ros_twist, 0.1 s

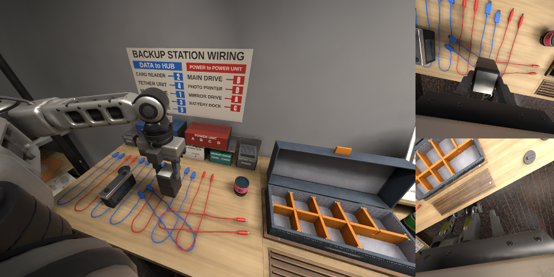R 331 -350 272, 0 0 -100, 0 -100 0, 22. L 294 293 191, -1 0 -100, 28 -96 -1, 48. Base. Head 31 34. Camera 116 46 507, 70 43 -57, 52 -85 0

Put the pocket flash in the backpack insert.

right_twist: {linear: {x: 0.000, y: 0.000, z: 0.000}, angular: {x: 0.00, y: 0.00, z: 0.00}}
right_gripper: {position: 0.022}
left_twist: {linear: {x: 0.133, y: -0.204, z: -0.004}, angular: {x: 0.00, y: 0.00, z: 0.00}}
left_gripper: {position: 0.038}
cmd_vel: {linear: {x: 0.000, y: 0.000}, angular: {z: 0.00}}
head: {pan: 0.00, tilt: 0.00}
